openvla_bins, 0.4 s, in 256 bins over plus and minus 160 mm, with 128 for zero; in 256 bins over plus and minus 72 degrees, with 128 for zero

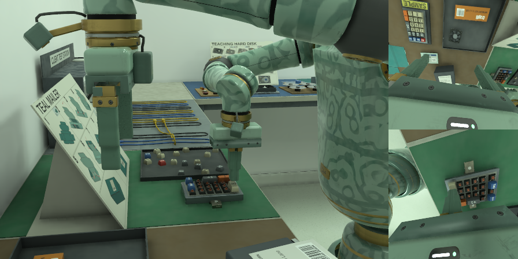R 93 106 926, -1 96 27, -99 3 -15, 0. L -96 17 502, 0 96 27, -3 -27 96, 110. Base. Camera 408, 0 -96 -27

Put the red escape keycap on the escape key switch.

126 125 129 128 128 128 0 128 128 128 128 128 128 255 128 128 128
